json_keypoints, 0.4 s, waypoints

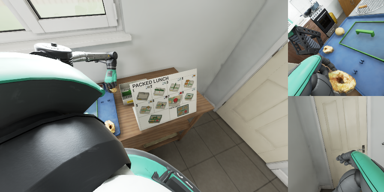R 472 -161 1376, 67 44 -60, 69 -65 30, 96, tips 15 -12 123, 21 106 124, 4 106 125, -13 107 122, -28 104 102. L 298 561 967, -1 1 -100, 81 59 -1, 39, tips 14 -8 124, 15 -79 125, 6 -45 64, -10 -43 57, -22 -41 52. Base. Head 40 48. Camera 66 51 1455, 50 43 -75, 64 -77 -1
{"right": {"points": [391.5, -213.9, 1448.0, 431.6, -123.4, 1358.8, 512.2, -199.3, 1393.4], "thumb": [14.9, -12.0, 123.1], "index": [21.1, 105.6, 124.2], "middle": [3.9, 106.3, 125.3], "ring": [-12.5, 106.7, 121.6], "little": [-28.1, 104.4, 102.2]}, "left": {"points": [300.0, 559.5, 1087.5, 322.1, 577.9, 967.3, 274.6, 543.4, 967.6], "thumb": [14.3, -8.3, 124.3], "index": [15.0, -79.4, 125.1], "middle": [6.2, -44.6, 63.6], "ring": [-10.3, -42.8, 56.8], "little": [-21.8, -41.1, 51.7]}, "base": [0.0, 0.0, 0.000], "head": [0.699, 0.838]}

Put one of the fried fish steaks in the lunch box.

{"right": {"points": [391.4, -214.1, 1447.9, 431.5, -123.5, 1358.7, 512.1, -199.5, 1393.2]}, "left": {"points": [322.9, 521.3, 1086.2, 331.4, 541.8, 966.3, 311.6, 503.5, 966.1], "thumb": [14.3, -16.3, 124.2], "index": [16.1, -72.5, 124.6], "middle": [6.2, -44.2, 63.8], "ring": [-10.4, -43.1, 56.7], "little": [-21.3, -40.7, 52.0]}}
